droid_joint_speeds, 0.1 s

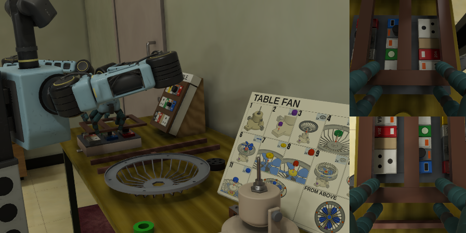R joints 105 38 -97 136 90 -61 116, 311 10 110, 10 39 -91, 97 -26 0, 69, tips 19 -43 131, 19 43 131, -19 43 130, -19 -43 132. L joints 119 76 -119 124 126 -69 24, 358 180 112, -14 -54 -83, -96 26 -1, 69, tips 19 42 131, 19 -43 131, -19 -43 131, -19 43 131. Torso joints 597. Base. Camera -400 -1302 481, 60 77 -23, 78 -63 -6

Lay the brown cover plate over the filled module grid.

[-0.06, -0.13, -0.24, -0.02, -0.29, 0.16, 0.16, 0.38, 0.000, 0.000, 0.000, 0.000, 0.000, 0.000, 0.000, 0.000, 0.000, 0.000, 0.000, 0.000, -0.15, 0.11, -0.10, 0.03, -0.15, 0.10, -0.14, 0.38, 0.000, 0.000, 0.000, 0.000, 0.000, 0.000, 0.000, 0.000, 0.000, 0.000, 0.000, 0.000, -0.001, 0.000, 0.000, 0.00]
